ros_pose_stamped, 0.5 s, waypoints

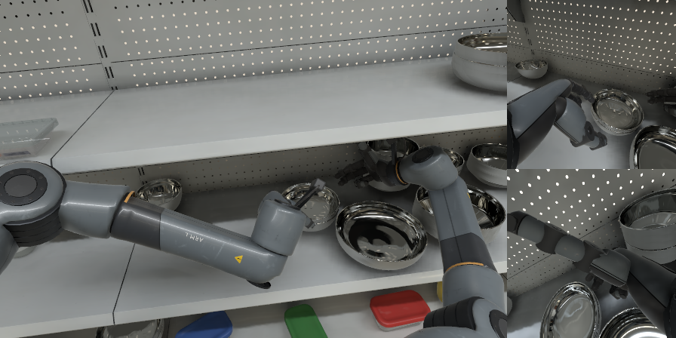R 639 -459 101, 20 85 -48, 89 -36 -27, 39, tips 124 0 31, 25 61 125, 6 51 121, -13 34 64. L 524 -312 103, 37 -56 -74, -84 -54 -1, 45, tips 17 -4 124, 27 -88 125, 6 -44 75, -13 -40 67. Camera 1 -197 571, 84 -5 -54, -10 -99 -7
right_pose: {position: {x: 0.6387, y: -0.4591, z: 0.1005}, orientation: {x: -0.749, y: -0.424, z: -0.343, w: 0.376}}
right_gripper: {position: 0.0394}
right_thumb: {thumb_x: 0.1235, thumb_y: 0.0002, thumb_z: 0.0315}
right_index: {index_x: 0.0248, index_y: 0.0615, index_z: 0.1248}
right_middle: {middle_x: 0.0056, middle_y: 0.0507, middle_z: 0.1213}
right_ring: {ring_x: -0.0126, ring_y: 0.0345, ring_z: 0.0639}
left_pose: {position: {x: 0.5238, y: -0.3118, z: 0.1032}, orientation: {x: 0.818, y: -0.448, z: 0.320, w: 0.168}}
left_gripper: {position: 0.0451}
left_thumb: {thumb_x: 0.0171, thumb_y: -0.0044, thumb_z: 0.1238}
left_index: {index_x: 0.0273, index_y: -0.0879, index_z: 0.1251}
left_middle: {middle_x: 0.0056, middle_y: -0.0441, middle_z: 0.0752}
left_ring: {ring_x: -0.0131, ring_y: -0.0403, ring_z: 0.0671}

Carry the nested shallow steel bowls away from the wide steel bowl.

right_pose: {position: {x: 0.6444, y: -0.4631, z: 0.0999}, orientation: {x: -0.750, y: -0.406, z: -0.326, w: 0.408}}
right_gripper: {position: 0.0395}
right_thumb: {thumb_x: 0.1236, thumb_y: 0.0004, thumb_z: 0.0314}
right_index: {index_x: 0.0250, index_y: 0.0621, index_z: 0.1245}
right_middle: {middle_x: 0.0056, middle_y: 0.0505, middle_z: 0.1216}
right_ring: {ring_x: -0.0124, ring_y: 0.0342, ring_z: 0.0639}
left_pose: {position: {x: 0.5511, y: -0.3044, z: 0.0955}, orientation: {x: 0.819, y: -0.425, z: 0.352, w: 0.158}}
left_gripper: {position: 0.0455}
left_thumb: {thumb_x: 0.0171, thumb_y: -0.0038, thumb_z: 0.1238}
left_index: {index_x: 0.0271, index_y: -0.0881, index_z: 0.1251}
left_middle: {middle_x: 0.0056, middle_y: -0.0441, middle_z: 0.0751}
left_ring: {ring_x: -0.0131, ring_y: -0.0403, ring_z: 0.0672}
